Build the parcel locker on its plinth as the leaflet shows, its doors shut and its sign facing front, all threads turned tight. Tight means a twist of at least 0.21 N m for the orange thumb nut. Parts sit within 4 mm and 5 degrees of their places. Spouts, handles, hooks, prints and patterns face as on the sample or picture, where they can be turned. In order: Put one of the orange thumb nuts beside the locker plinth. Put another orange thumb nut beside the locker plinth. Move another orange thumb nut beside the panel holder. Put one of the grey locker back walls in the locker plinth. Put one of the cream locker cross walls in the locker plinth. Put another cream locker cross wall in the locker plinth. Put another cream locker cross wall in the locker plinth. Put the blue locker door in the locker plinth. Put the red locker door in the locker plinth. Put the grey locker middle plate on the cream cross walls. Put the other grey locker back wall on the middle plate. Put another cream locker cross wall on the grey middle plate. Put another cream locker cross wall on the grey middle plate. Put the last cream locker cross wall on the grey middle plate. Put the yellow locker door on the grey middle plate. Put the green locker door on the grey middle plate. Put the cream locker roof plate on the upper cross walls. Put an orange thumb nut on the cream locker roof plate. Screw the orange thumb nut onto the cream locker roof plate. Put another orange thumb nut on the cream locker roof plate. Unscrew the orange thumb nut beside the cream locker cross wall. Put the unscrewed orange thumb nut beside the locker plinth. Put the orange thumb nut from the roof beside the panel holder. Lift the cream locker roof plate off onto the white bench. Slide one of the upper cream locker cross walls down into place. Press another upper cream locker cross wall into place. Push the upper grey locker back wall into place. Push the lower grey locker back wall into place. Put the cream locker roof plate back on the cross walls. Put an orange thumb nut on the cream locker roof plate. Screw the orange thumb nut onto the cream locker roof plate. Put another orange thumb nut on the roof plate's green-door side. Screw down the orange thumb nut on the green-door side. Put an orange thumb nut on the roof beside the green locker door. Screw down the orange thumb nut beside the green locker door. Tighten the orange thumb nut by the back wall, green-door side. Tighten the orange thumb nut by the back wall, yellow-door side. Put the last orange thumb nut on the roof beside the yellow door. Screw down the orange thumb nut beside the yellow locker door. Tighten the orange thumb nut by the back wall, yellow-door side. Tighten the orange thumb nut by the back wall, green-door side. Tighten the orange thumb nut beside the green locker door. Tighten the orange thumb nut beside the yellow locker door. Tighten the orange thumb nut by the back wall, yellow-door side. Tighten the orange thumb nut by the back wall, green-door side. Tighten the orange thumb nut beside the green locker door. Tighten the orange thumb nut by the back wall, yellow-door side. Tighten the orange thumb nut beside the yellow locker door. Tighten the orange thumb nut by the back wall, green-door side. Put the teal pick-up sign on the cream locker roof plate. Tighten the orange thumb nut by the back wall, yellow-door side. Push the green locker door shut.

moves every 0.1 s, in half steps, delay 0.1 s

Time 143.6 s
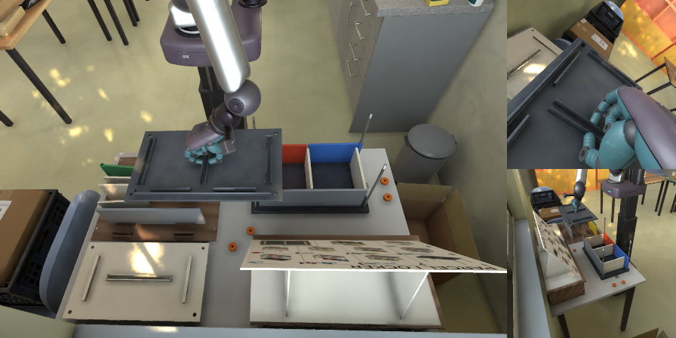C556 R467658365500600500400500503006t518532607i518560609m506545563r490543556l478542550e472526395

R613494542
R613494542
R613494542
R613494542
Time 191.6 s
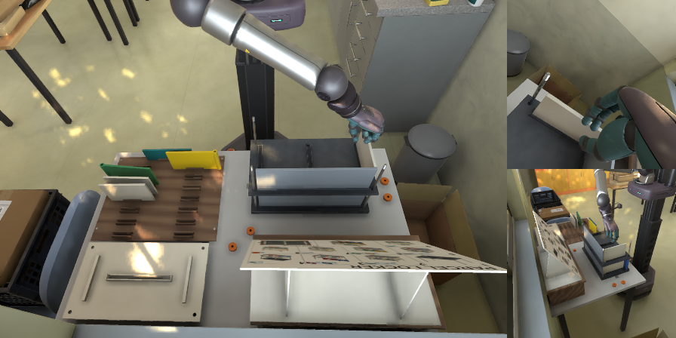C556 R564665386503600498600497493013t515533625i524561626m506561626r490540565l478540558e459575418

R362496499502536500500e405456558
R360498499502536500500l501499501
R360502499500534500500
R362504497500534500500
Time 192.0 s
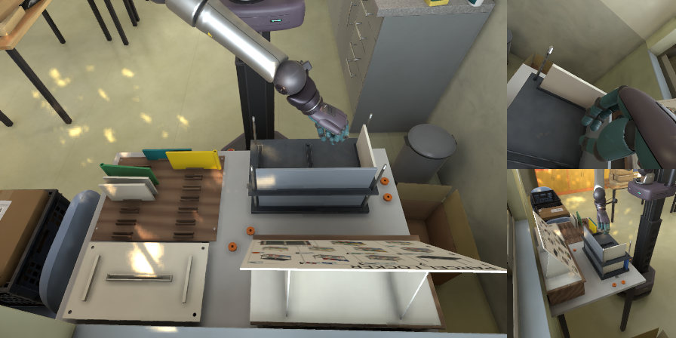C556 R541664385502600499596497472013t515533625i524561626m506561626r490540566l478539560e443567428

R362506497500534500500
R362506497502534500500
R362506497502532502500
R362508497502532502500e433498577
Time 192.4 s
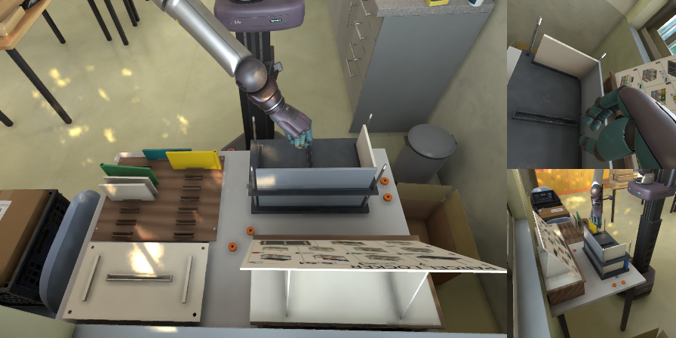C556 R517665384503600499589497454013t515533625i524561626m506561626r490540566l479539560e431563440

R362508497500532502500
R364508499500532500500
R364508497500532500500
R364510497500532500500
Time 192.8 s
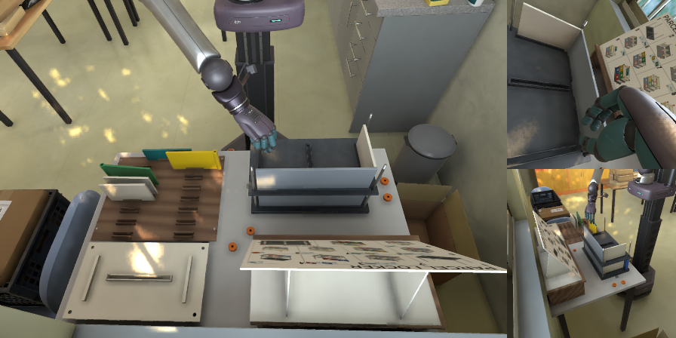C556 R494666384502600499578498438013t515533625i524561626m506561626r490540566l479539560e420564454

R364510497502532502500
R364512497502532502500
R364512497500532502500e465522569
R366514497500532500500
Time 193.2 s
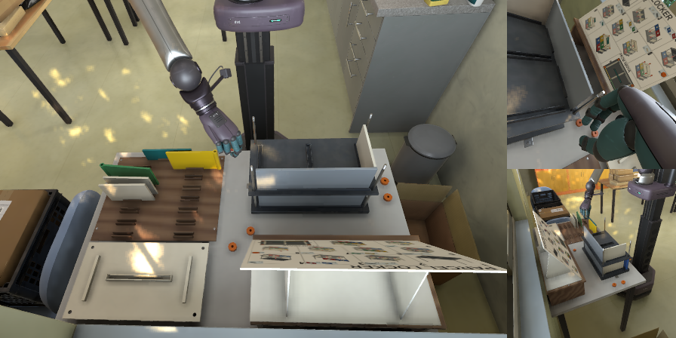C556 R471668383501600499565499424013t515533625i524561626m506561626r490540566l479539560e413566466

R366514497500532500500
R368514497500532500500
R368516497500532502500
R370518497500532502500
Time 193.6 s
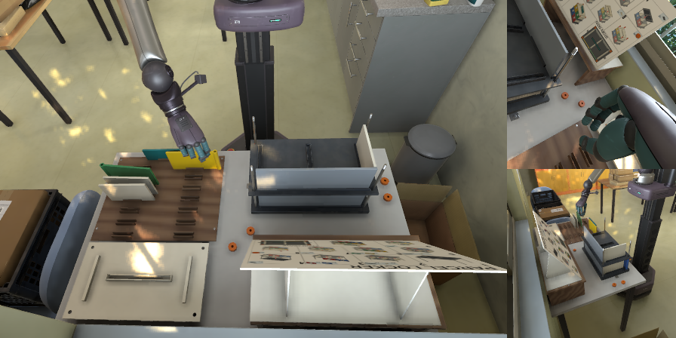C556 R448671382501600499550498413013t515533625i524561626m506561626r490540566l479539560e409571476

R370518497502532502500
R372520500502534500500e489528528
R374522500500534500500e489534526
R376526498500534502500e492536518
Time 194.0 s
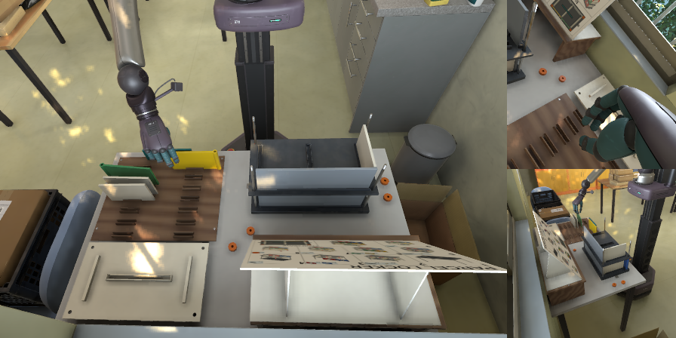C556 R426675381501600500533500405013t515533625i524561626m506561626r490540566l479539560e407576481

R378528498500534502500e496530508
R380530498500534502500e498530502
R382534498500534502500e498536494
R386538498500532502500
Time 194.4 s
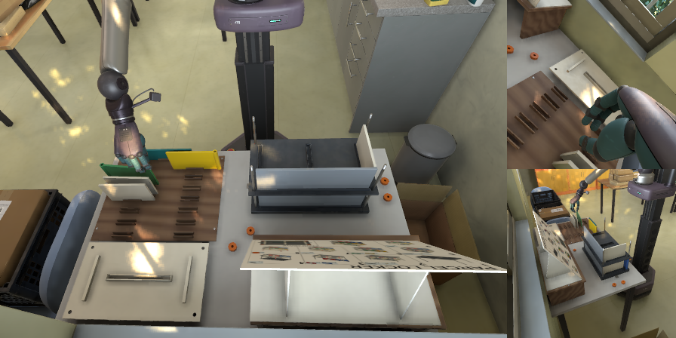C556 R405680381501600500513500401013t515533625i524561626m506561626r490540566l479539560e406582482

R390546498500530502500
R398558498500522502500
R410566498
R434570501
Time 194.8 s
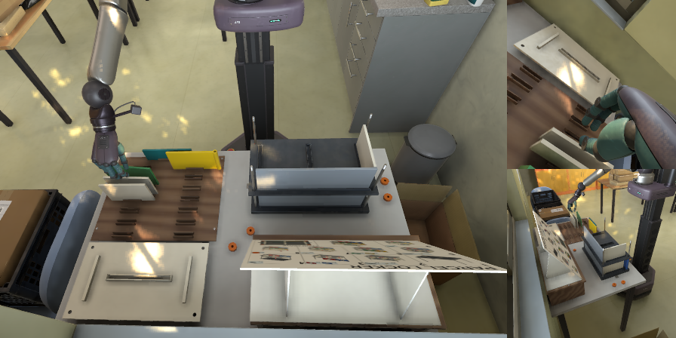C556 R386688380500600500497500400013t515533625i524561626m506561626r490540566l479539560e407593480

R458568503
R482548504
R494524502
hold
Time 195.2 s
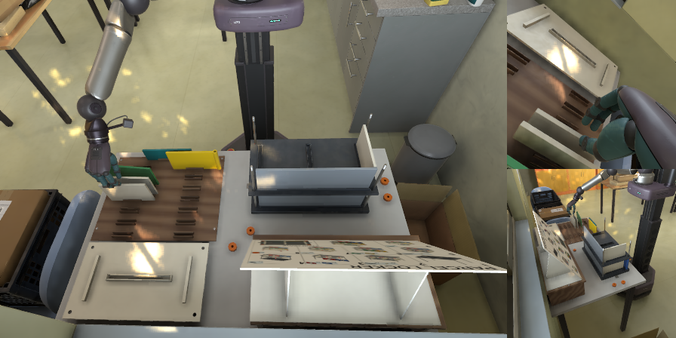C556 R379699380500600500496500400013t515533625i524561626m506561626r490540566l479539560e408603478

R502498502500500500500
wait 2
R504508500
R506520500
R506528500
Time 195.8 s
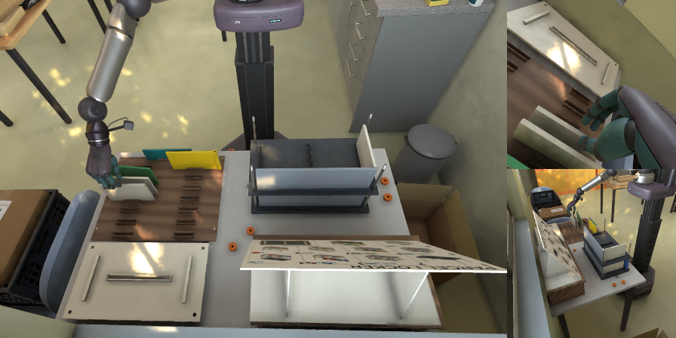C556 R379700380500600500496500400013t515533625i524561626m506561626r490540566l479539560e408604477

R504526500
R504524498
R502520498
R502514498
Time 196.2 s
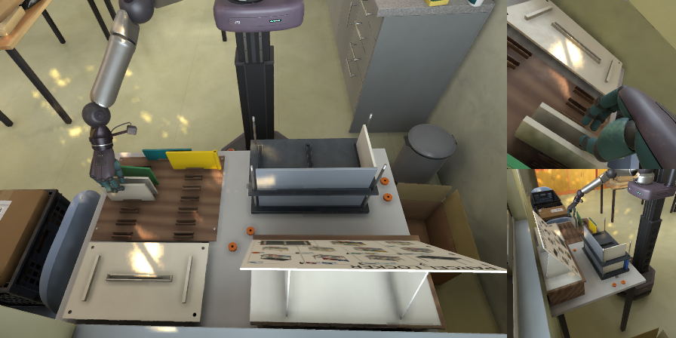C556 R379705379500600500496500400013t515533625i524561626m506561626r490540566l479539560e410608476

hold
hold
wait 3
R504498502
R506498502
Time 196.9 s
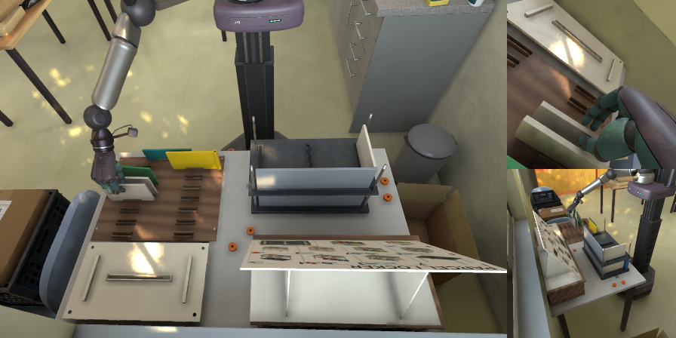C556 R379706379500600500496500400013t515533625i524561626m506561626r490540566l479539560e410609475

hold
hold
hold
Rt500507500i500494500m500494500
hold
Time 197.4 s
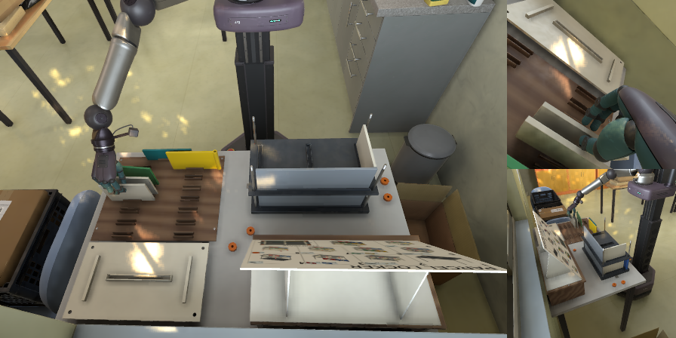C556 R380706379500600500496500400013t515533625i524561626m506561626r490540566l479539560e410609475

Rt500507499i500494499m500494499
Rt500503499m500498499
Rt500508497i499496499m500496498l500500499
Rt501513495i498494498m500494497r500500497l500500498
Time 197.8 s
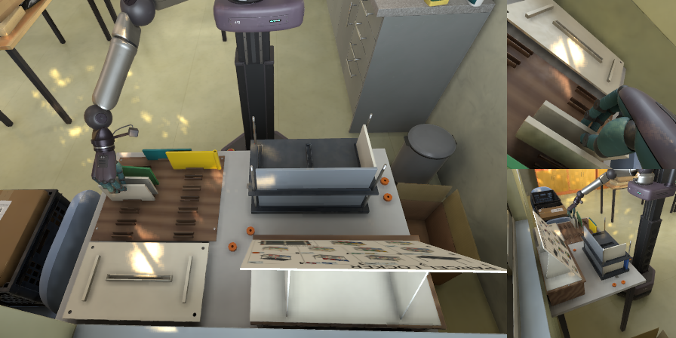C556 R380706379500600500496500400005t515537625i524556626m506556626r490540566l479539560e410609475

R502494502t501516495i498493498m500493497l501500497
R500486504r500500497
R496474506r500500497l501501497
R496460506r500500497
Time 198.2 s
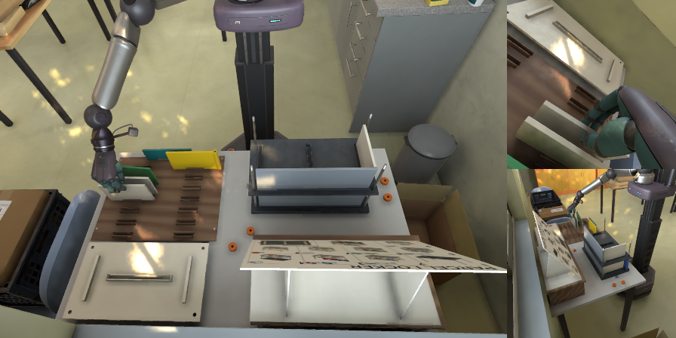C556 R380705379500600500496500400003t515538625i524556626m507556626r490540563l479539557e410609475

R500446504i498492497l500500498e490464518
R502418502r500500497l500500498
R508394502
R518374502t502514495m499492496r500501497l500501498
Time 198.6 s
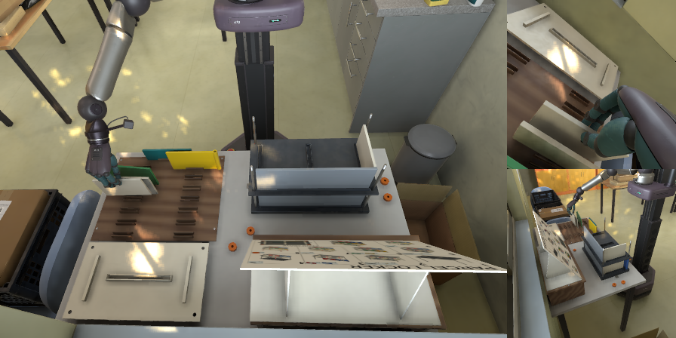C556 R379695380500600500496500400003t515538625i523556626m507557626r490540559l479539554e408603478

R536368505
R558372505
R576382507500498500500i499493497r500501499l500501499e506378520
R594396508500486500500
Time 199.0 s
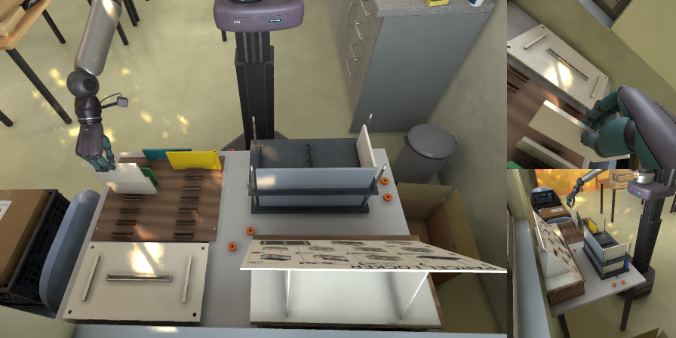C556 R387672380500600500497500400003t515538625i523556626m506556626r490541557l479541552e407577482

R604406510500472498500
R614416510500460498500r499501499l500501499
R622426510500456498500
R628434508500454500500e506470516
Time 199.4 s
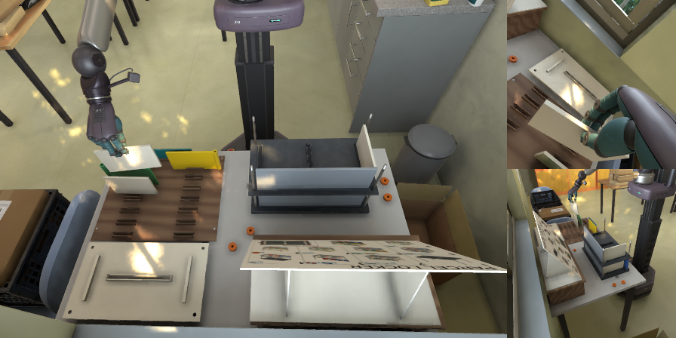C556 R405657381500600500515500401003t515538625i524556625m506556626r490542556l478542551e408567487

R632442509500454500500e504480510
R634446511500454500500
R634452511500454500500
R636456511500456500500
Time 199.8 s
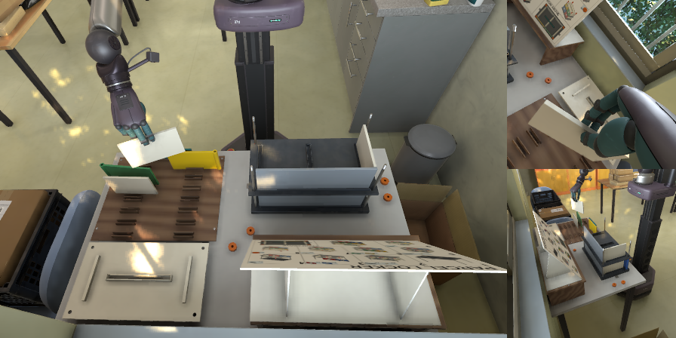C556 R424649383500600500538500407003t515538625i524556625m506556626r490542556l478542551e409563488

R638462511502458498500
R640466511500458498500e507490474
R640468511500458498500e507494468
R638472513500460500500e511494458
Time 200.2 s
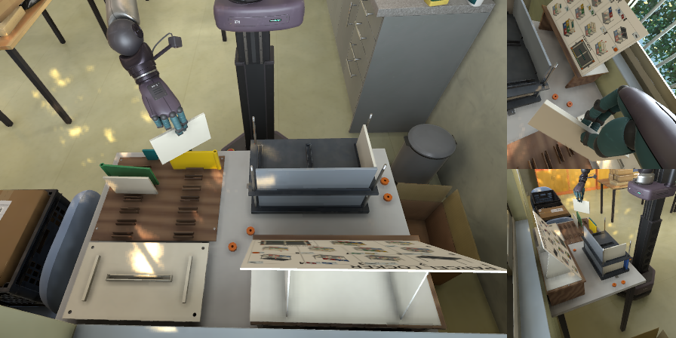C556 R450642384500600500562500422003t515538625i524556625m506556626r490542556l478542551e410560484

R640474513500460500500e513492452
R640476513500460500500e515494444
R640478511500460498500
R638482511500458498500
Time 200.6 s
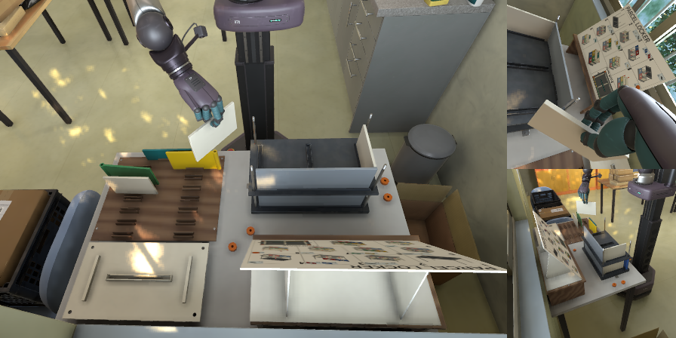C556 R473638386500600500579500438003t515538625i524556625m506556626r490542556l478542551e413558475

R636486511500458500500
R636490513500458500500e530510419
R636492513500456500500
R634498513500456498500
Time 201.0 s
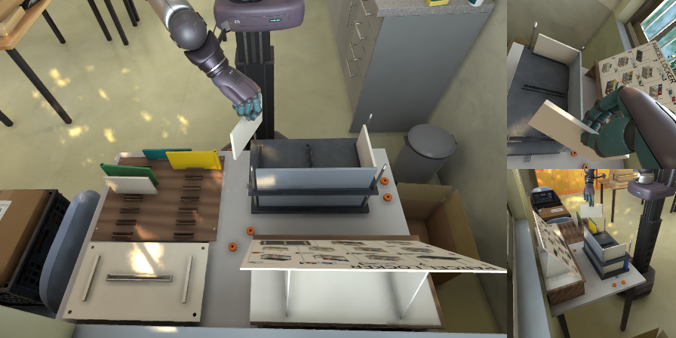C556 R493637387500600500590500457003t515538625i524556625m506556626r490542556l478542551e416558465

R632506511500454498500
R628516510500452500500
R624524510498454500500e556544403
R616538510500464500500e560542409
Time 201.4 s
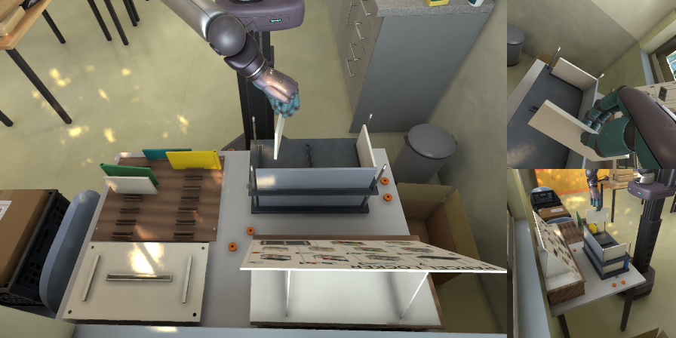C556 R518639389500600500599500486003t515538625i524556625m506556626r490542556l478542551e426564445

R606552510500476498500e560536421
R588570510e555536433
R570586507e547542445
R544600507e537550457
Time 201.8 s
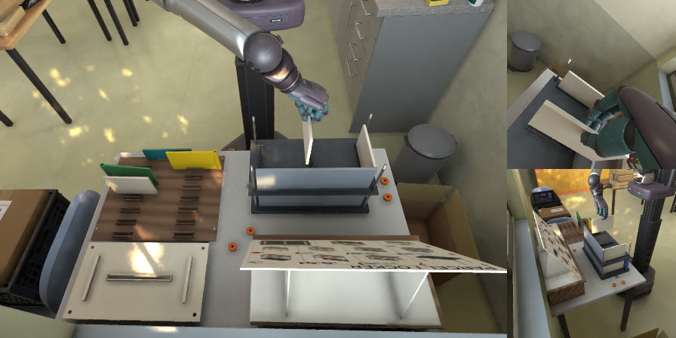C556 R534650390500600501600500497003t515538625i524556625m506556626r490542556l478542551e436570433

R524604504498500500500e527558467
R508594504
R502576504
R500548504
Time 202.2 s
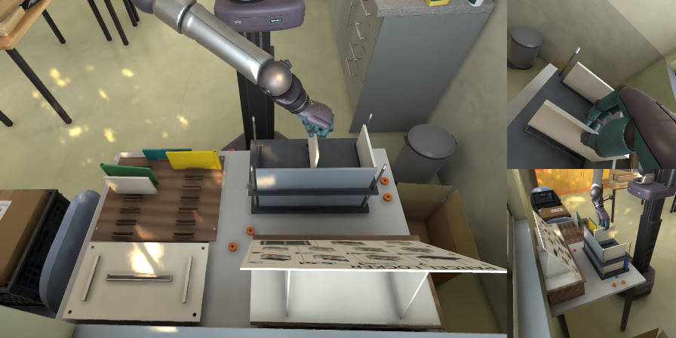C556 R537666390500600500600500497003t515538625i524556625m506556626r490542556l478542551e439579428

hold
hold
hold
hold
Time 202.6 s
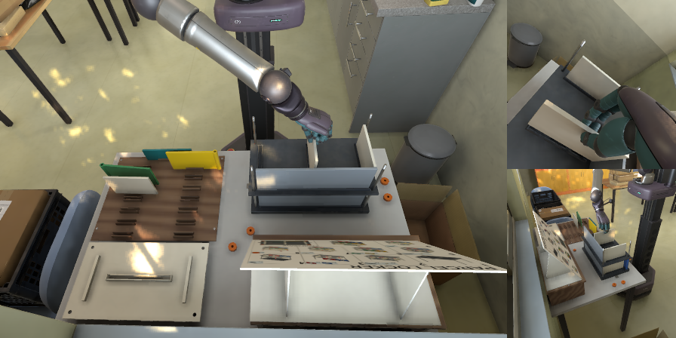C556 R537669390500600500600500497003t515538625i524556625m506556626r490542556l478542551e440581428

hold
hold
R498498502
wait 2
R496500498500500498500
R496504492
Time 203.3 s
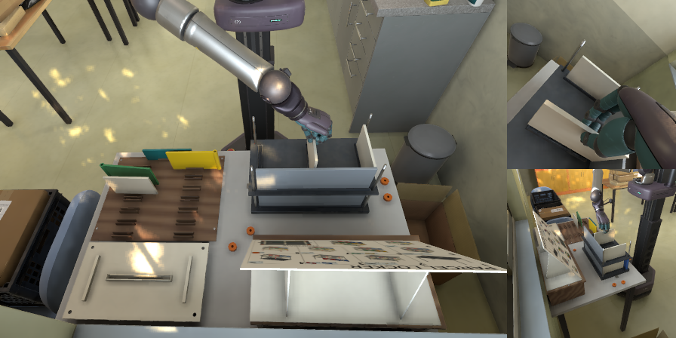C556 R537669390500600500600500497003t515538625i524556625m506556626r490542556l478542551e440581428

R494506490500500496500
R496504492
R496506496
R498508500
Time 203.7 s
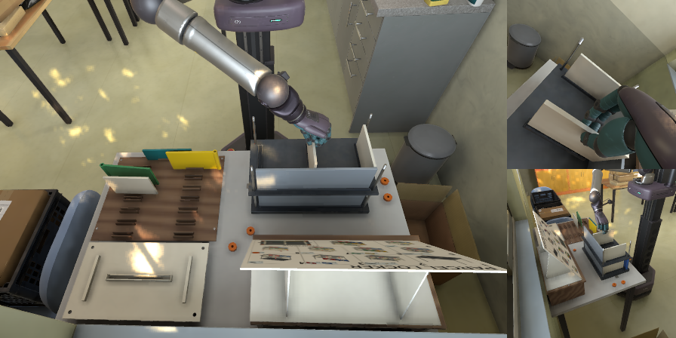C556 R536670388502600500600498497003t515538625i524556625m506556626r490542556l478542551e439584428

R500512502
R500514502
R500516504
R498518504
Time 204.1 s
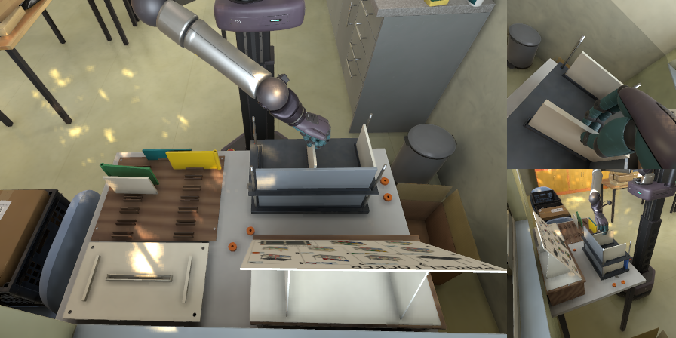C556 R536673388502600500600498497003t515538625i524556625m506556626r490542556l478542551e439585428

R500514504
R500506502
hold
hold
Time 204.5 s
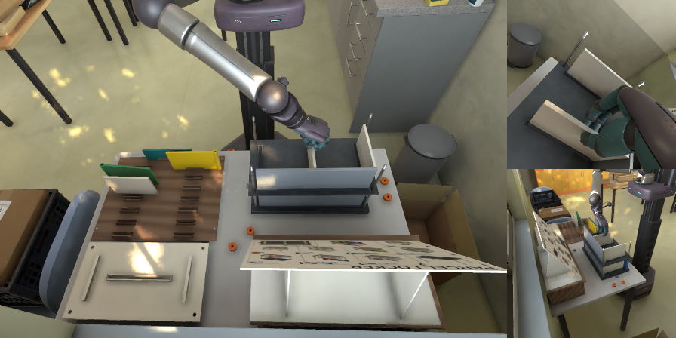C556 R536675388502600500600498497004t515538625i524556626m506556626r490542556l478542551e439586428

Rt501511497i499495499m499495498
Rt500504499i500498499m500498499
Rt500499500i500501500m500501500
Rt500497500i500503500m500503500
Rt500495500i500505500m500505500
Rt500494499i500505499m500505499r500500503l500498503
Rt500497500i500502500m500502500r500499504l500499503
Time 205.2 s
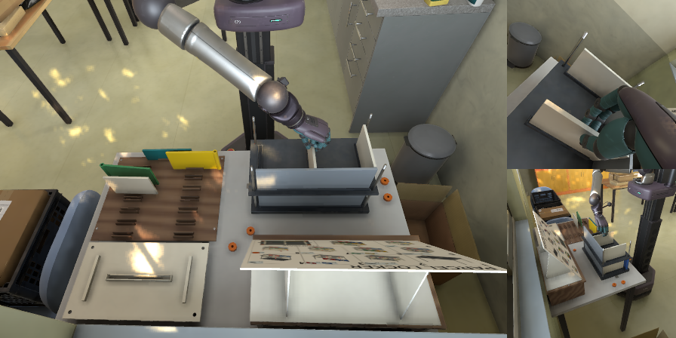C556 R536675388502600500600498497013t515533625i524561625m506561625r490542557l478542551e439586428

Rr500498507l501498506
R500496502t500501500r500500504l501499503
R498474502r500500504
R492452502l500500502
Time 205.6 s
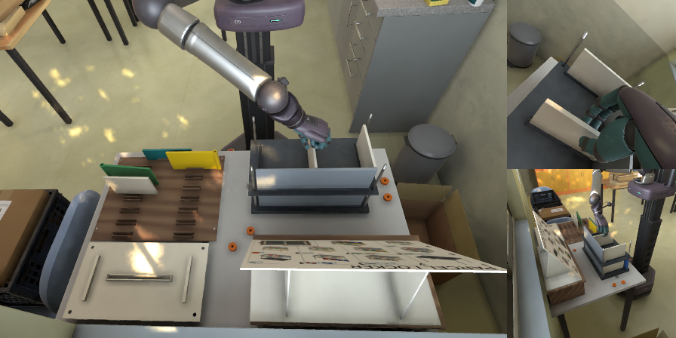C556 R536674388502600500600498497014t515532625i524561626m506561626r490541563l478540556e439585428

R458444501500508500500r500500502e463468531
R420452502500516500500r500500502e437470557
R386474502500528500500l501500502
R370490501500536500500r500499501
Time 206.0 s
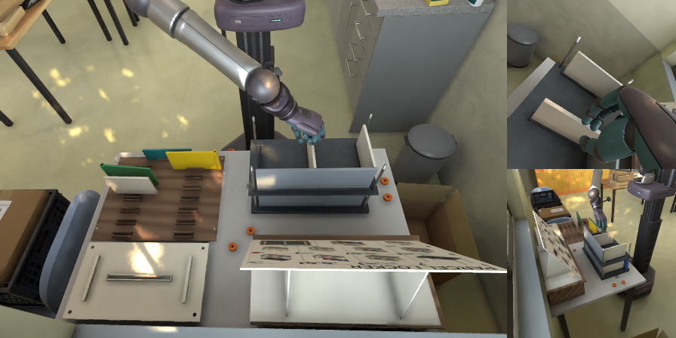C556 R526666388502600500599498489014t515533625i524561626m506561626r490541565l478540558e431580435

R366504501500542500500
R364510501502544500500
R366516501502544500500e440486589
R366518501502544502500e448492585
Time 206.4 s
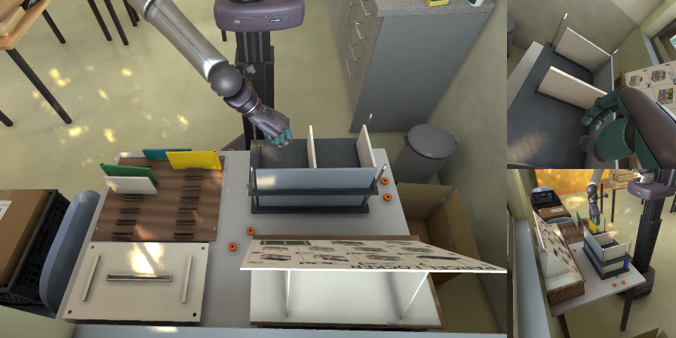C556 R503667388502600500594498465014t515533625i524561626m506561626r490540566l479540559e420575450

R366520501500542502500e454496583
R366522501500542502500
R366524501500540502500
R366524499500540500500
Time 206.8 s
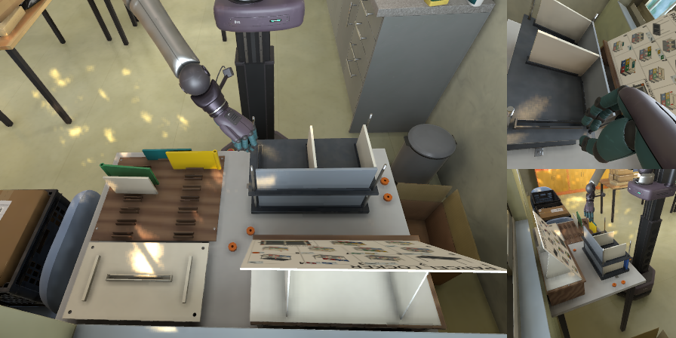C556 R480671388502600500582499443014t515533625i524561626m506561626r490540566l479540559e412575464

R366524499500540500500
R368526501500540500500e477514566
R368526501500540502500e481516560
R368526501500540502500
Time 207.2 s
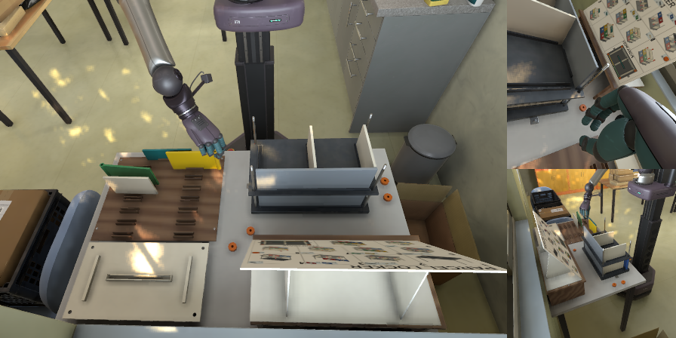C556 R458676388502600500567499425014t515533625i524561626m506561626r490540566l479540559e408577475

R368526499500540502500
R370528501500540502500
R372528502500540502500
R372528502500540502500
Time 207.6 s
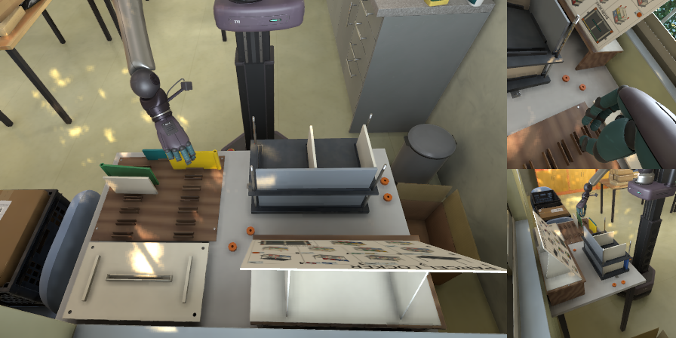C556 R435680387501600500547499412014t515533625i524561626m506561626r490540566l479540559e406580483

R374528502500538500500
R376528502500538500500e496528518
R378530502500538502500e496532512
R380530502500538502500
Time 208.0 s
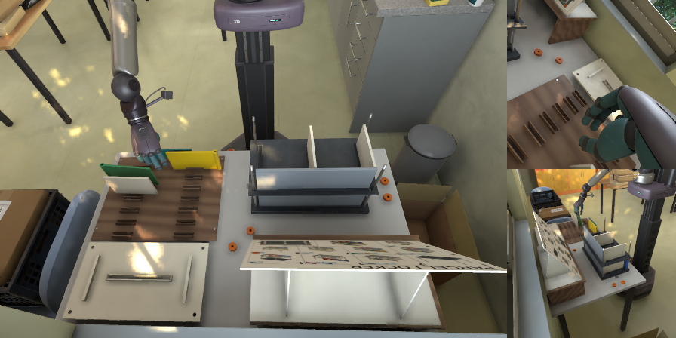C556 R417685387501600500529499404014t515533625i524561626m506561626r490540566l479540559e406583486

R382532500500538502500
R384536500500540502500
R388538500500538502500
R392538500500536502500
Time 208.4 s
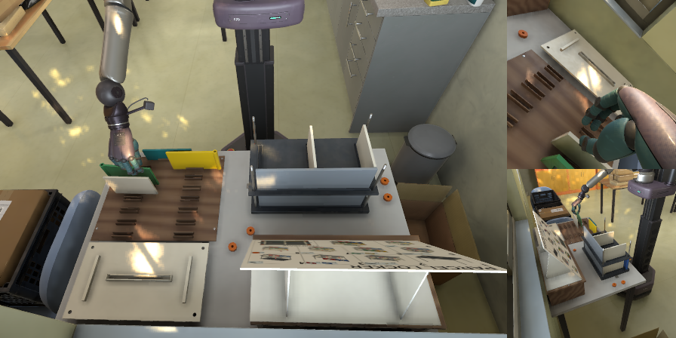C556 R396691387501600500507500400014t515533625i524561626m506561626r490540566l479540559e405589486

R412542502500526502500
R436540503
R466528501
hold
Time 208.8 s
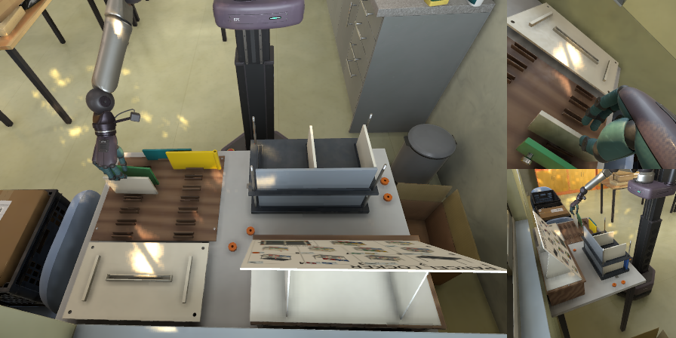C556 R381699387500600500493500400014t515533625i524561626m506561626r490540566l479540559e407598483

R498502502500500500500
hold
R502498502
hold
R502502502
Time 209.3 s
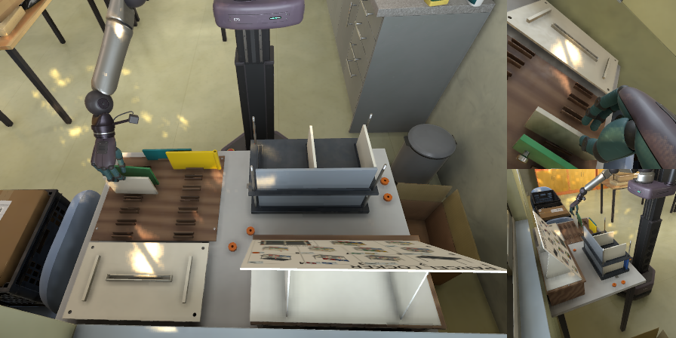C556 R381699387500600500493500400014t515533625i524561626m506561626r490540566l479540559e407599483

R504514502
R506522502
R504526502
R504524502
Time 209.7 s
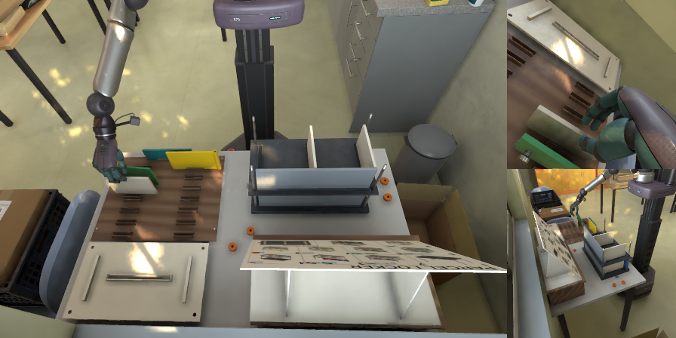C556 R381702387500600500493500400014t515533625i524561626m506561626r490540566l479540559e407601482

R502524502
R502518500
hold
hold
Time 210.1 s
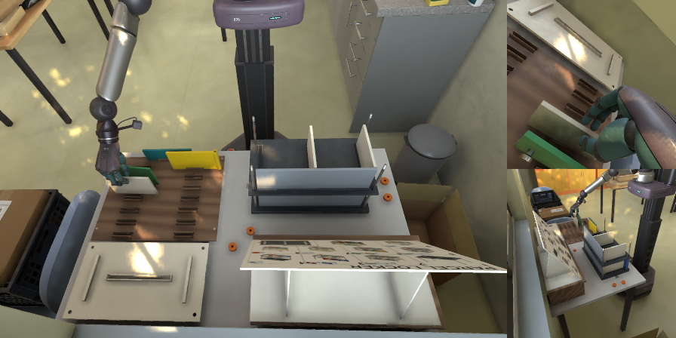C556 R381706387500600500493500400014t515533625i524561626m506561626r490540566l479540559e408604482

hold
R502498502
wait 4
R504498502
hold
hold
hold
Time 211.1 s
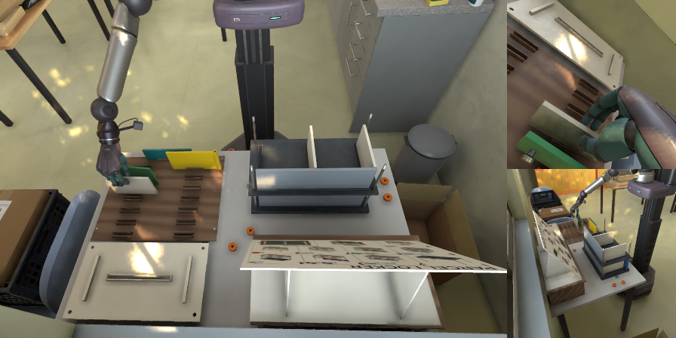C556 R381706387500600500493500400014t515533625i524561626m506561626r490540566l479540559e408604482

Rt500506500i500494500m500494500
hold
Rt500506500i499493500m500494500
Rt500501499i499493499m500499499
Rt500506498i499497499m500497498
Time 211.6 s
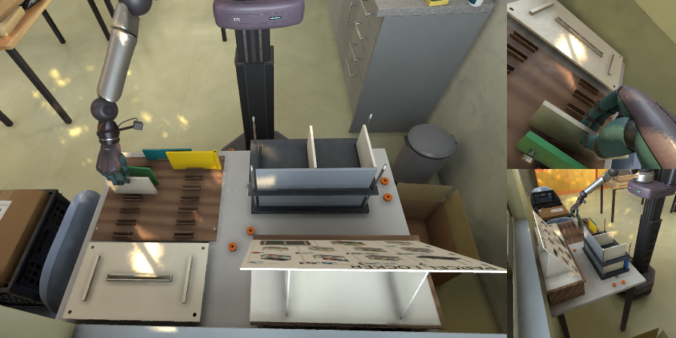C556 R381706387500600500493500400005t515536625i524555626m506556626r490540566l479540559e408604482

Rt501512496i499496498m500495497r500500498l500500498
R502494502t502517494i499495497m500494497r500500497
R502470502t502515495l501500497
R504442502i498493497r500500497
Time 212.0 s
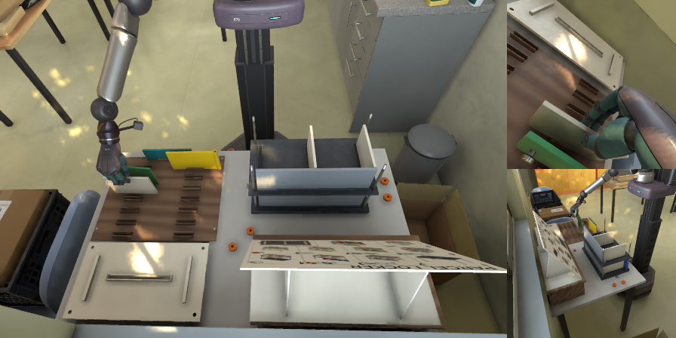C556 R381705387500600500493500400003t515538624i524556626m507556625r490540563l479540557e408603482

R518410500m499493497r500500497l501501498
R538394503500496502500l500500498
R564396505500482500500r500500497l500500498
R584408508502468500500
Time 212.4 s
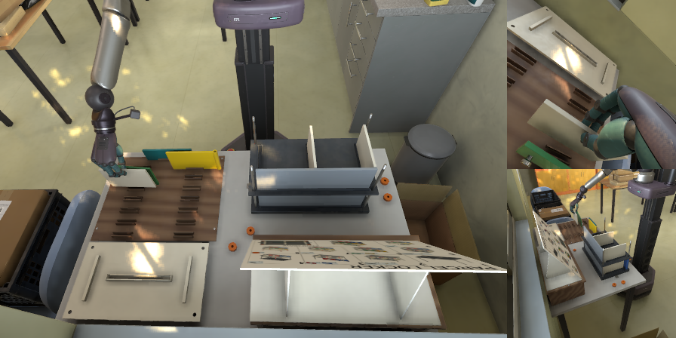C556 R386689387499600500496500400003t515538624i523556625m506556625r490540560l479540555e406587484

R600420508500456500500r500501497l500501498
R606424506500452500500e497468532
R612428506500450500500
R614430506500450498500r500501498l500501498
